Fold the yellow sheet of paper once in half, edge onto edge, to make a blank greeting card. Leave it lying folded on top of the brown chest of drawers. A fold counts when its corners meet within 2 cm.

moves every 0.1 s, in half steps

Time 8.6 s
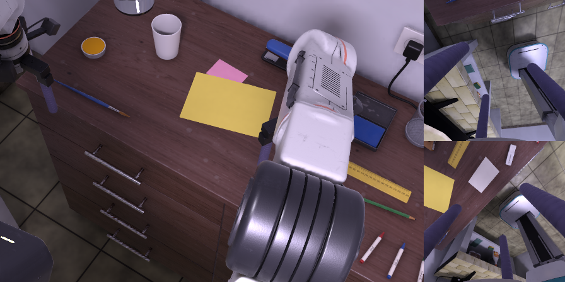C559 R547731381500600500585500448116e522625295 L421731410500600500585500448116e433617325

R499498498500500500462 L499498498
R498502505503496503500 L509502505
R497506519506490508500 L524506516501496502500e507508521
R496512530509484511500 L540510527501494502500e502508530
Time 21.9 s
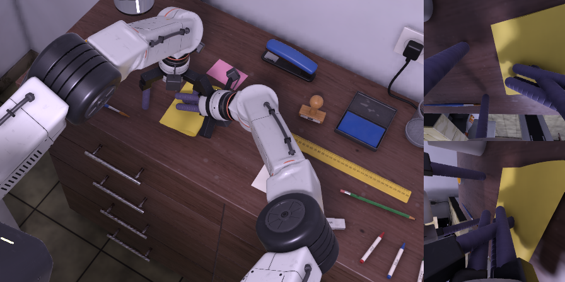C559 R493787450434557548574541553013e541710330 L487790454491599505588510453116e456674376

hold
R500492496
R506478489
R521464472
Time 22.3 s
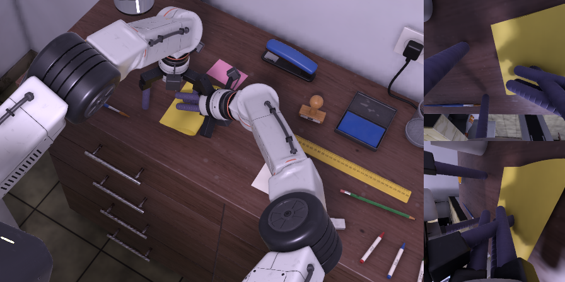C559 R493785450434557548574541553014e543708329 L487790455492600504588510453116e456674376

R532462454
R532474438
R524490429
R514504435
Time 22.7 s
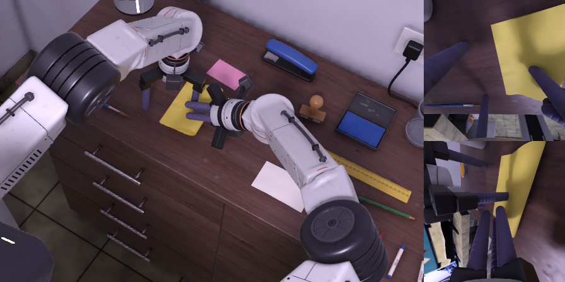C559 R500780437434557549574541553014e557697320 L487790455491600504588510453116e456674376

R508516449
R506532467
R507538486
R505532496
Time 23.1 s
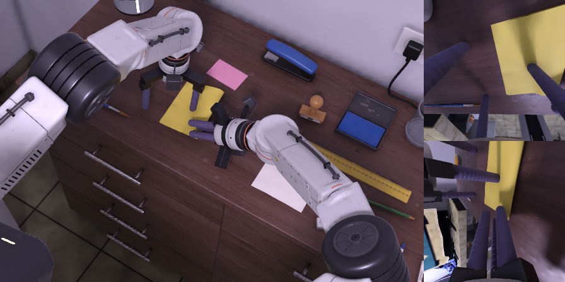C559 R502786429434557548574541553014e562699316 L487790455491600505588510453116e456674376

R502516499
R501498497
R502486504
R509474531500508500500
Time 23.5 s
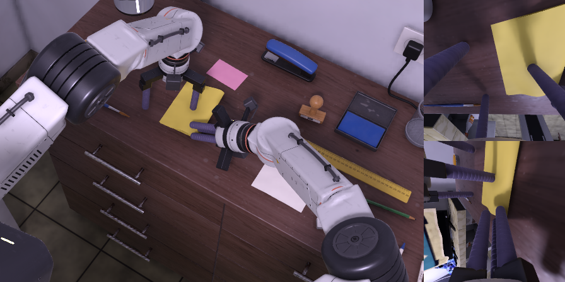C559 R502786430434557548574541553014e562700316 L487790455491600505588510453116e456674376

R516472552500514500500
R516498537499510498500
R511526511
R507532497
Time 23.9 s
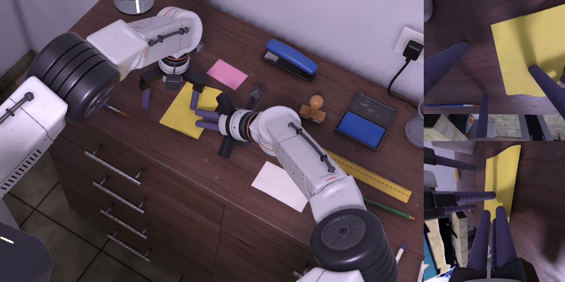C559 R505786437437558552578541548014e559700319 L487790455492600504588510453116e456674376

R503518497
R501498497
R501486502500502500500
R508474529500508500500
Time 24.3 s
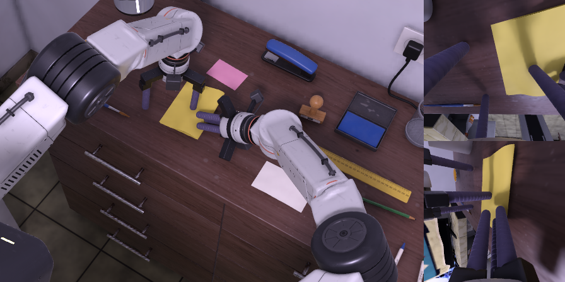C559 R506786437437557553578541548014e559701318 L487790455491600504588510453116e456674376

R516472552500514500500
R514498538500510500500
R512528508
R507532497
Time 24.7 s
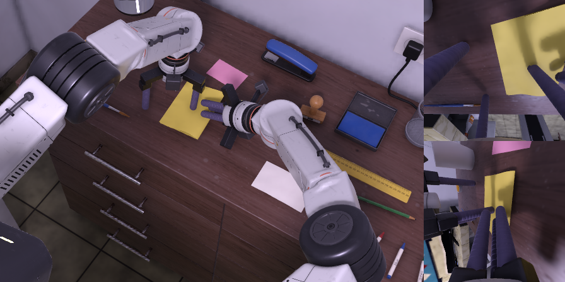C559 R509786444441557556580541543014e556703321 L487790455492600504588510453116e456674376

R504516498
R501498497
R502486504499502498500
R510474528499508498500
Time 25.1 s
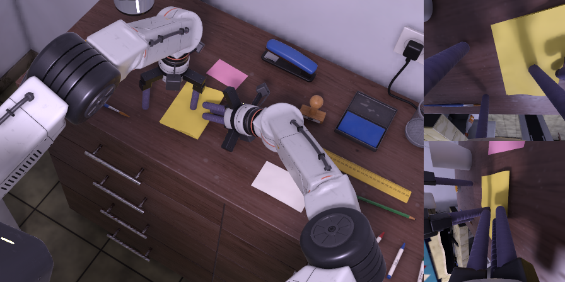C559 R510786444441557557581541542014e556703321 L487790455491600505588510453116e456674376

R515472550500514500500
R516498537500510500500
R510528509
R507532495
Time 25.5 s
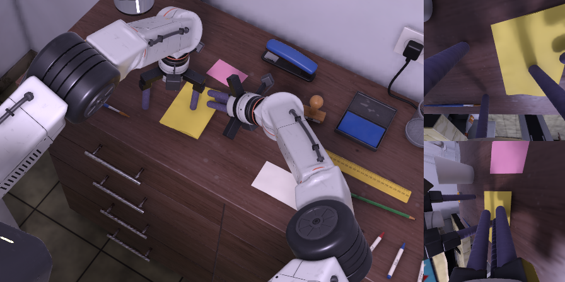C559 R513786451445558560583541537014e551705324 L487790455492600504588510453116e456674376

R503516497
R501498497
R503486503500502500500
R510474528500508500500
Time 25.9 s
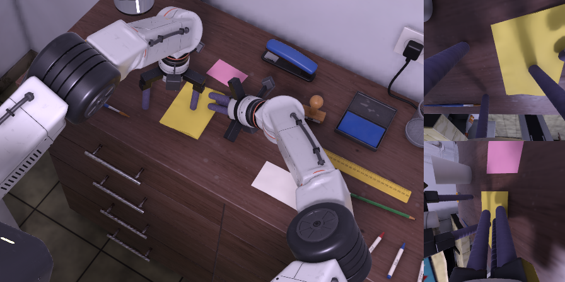C559 R513786451445557561583541537014e552705324 L487790455491600504588510453116e456674376

R515472550500514500500
R513498536499510498500
R510528509
R507532497
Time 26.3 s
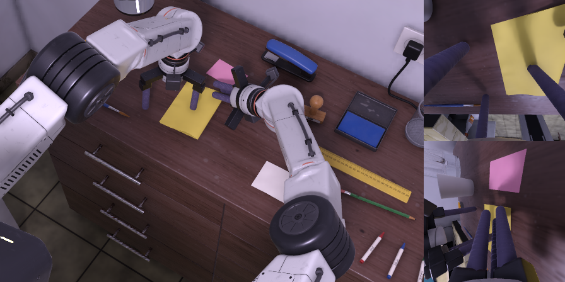C559 R516786458449558564586541531014e546708327 L487790455492600504588509453116e456674376

R506516498
R503498497500502500500
R505484496
R512460486
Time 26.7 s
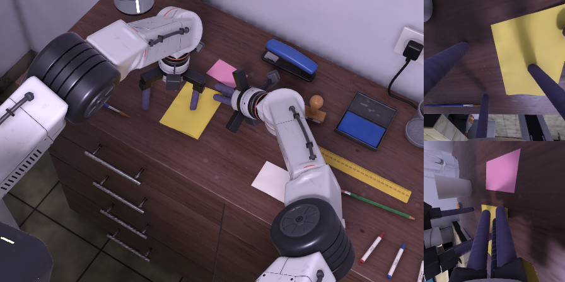C559 R517786458450557565586541531014e547708327 L487790455492600504588510453116e456674376

R515444478
R512460482
hold
hold
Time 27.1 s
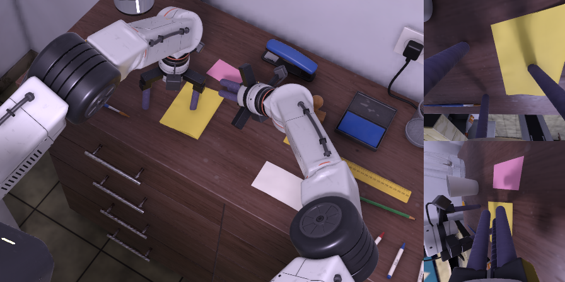C559 R520778455450557565586541530014e552700324 L487790455491600505588510453116e456674376

hold
hold
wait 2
R500500500
hold
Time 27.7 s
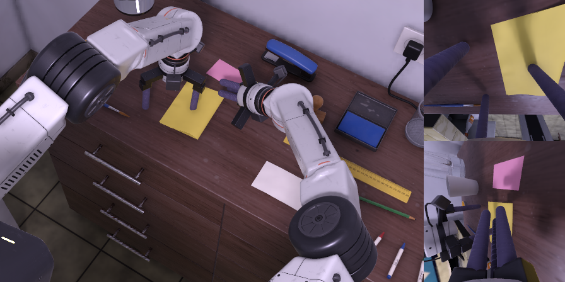C559 R519778455450558565586541531014e552700324 L487790455491600505588510453116e456674376

hold
hold
R502456490500500500540 L497498497
R506416482500500500540 L497478497
R508400468500500500540 L497446497
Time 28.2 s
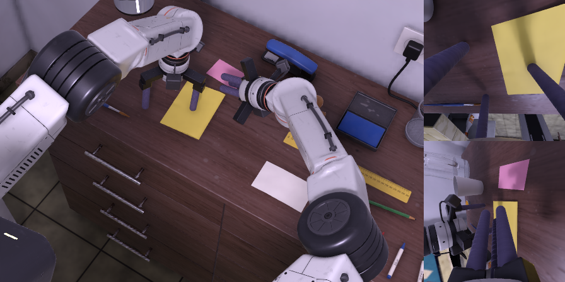C559 R520770454450557565586541530023e555693322 L487789455491599504588510453116e456673375

R504408453500500500540 L495416498
R505418446500500500540 L489402500
R506436447500498500540 L483402505e485462491
R506456454500498500540 L479414511e485472496
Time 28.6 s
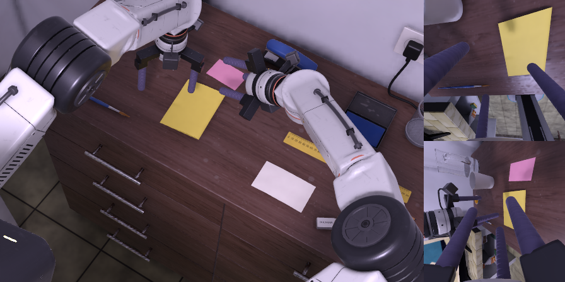C559 R522752443450557565586541531073e562676311 L485769455491599506588511454116e453661371

R506470463500500500540 L479432511
R501484478498500501522 L485460506
hold
R497498497500498500500
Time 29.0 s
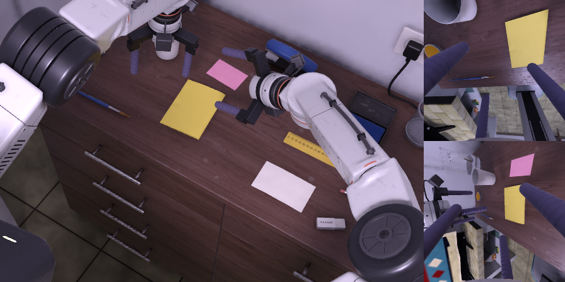C559 R522748438450558565586541530116e564671307 L482760457491599505588511454116e451657370

R499500498
hold
hold
hold
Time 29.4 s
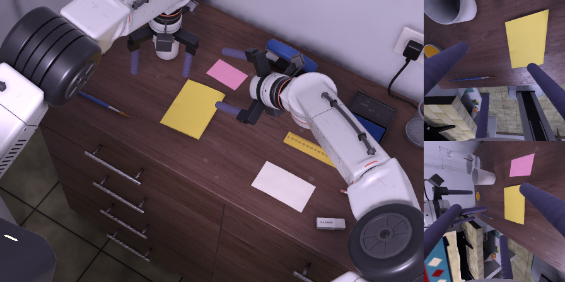C559 R522749438449557564586541531116e564672307 L482760457491599505588511454116e451657370

hold
hold
hold
hold
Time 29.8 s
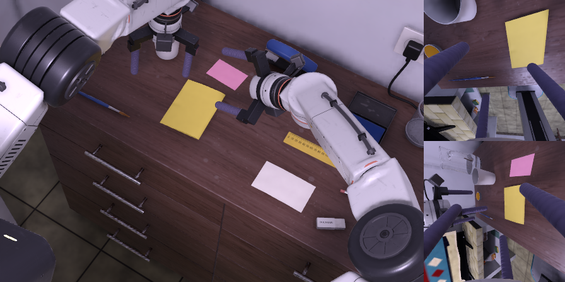C559 R522749438449557564586541531116e564672307 L482760457491599505588511454116e451657370

hold
hold
hold
hold
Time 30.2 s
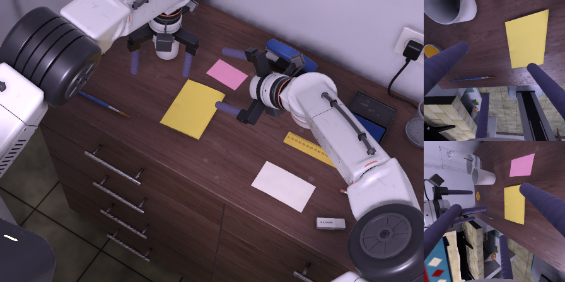C559 R522749438449557564586541531116e564672307 L482760457491599505588511454116e451657370

done
